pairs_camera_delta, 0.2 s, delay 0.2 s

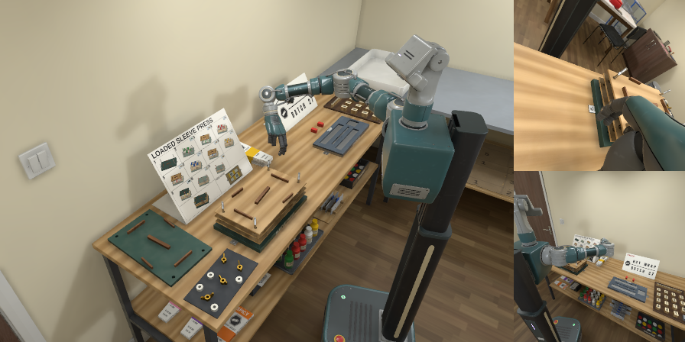R 86 -104 1667, -6 82 57, 38 55 -74, 79, tips 15 0 124, 23 93 125, 7 94 125, -10 41 66, -22 39 60. Base. Camera 1062, 0 -79 -61

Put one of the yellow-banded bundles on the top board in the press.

position x=-15 y=-37 z=+57 rotation rx=+0.3 ry=+13.1 rz=+11.4 grip=+1 thumb thumb_x=+0 thumb_y=+0 thumb_z=+0 index index_x=+0 index_y=+0 index_z=+0 middle middle_x=+0 middle_y=+0 middle_z=+0 ring ring_x=+0 ring_y=+0 ring_z=+0 little little_x=+0 little_y=+0 little_z=+0 | base forward=+0 left=+0 turn_left=+0.0
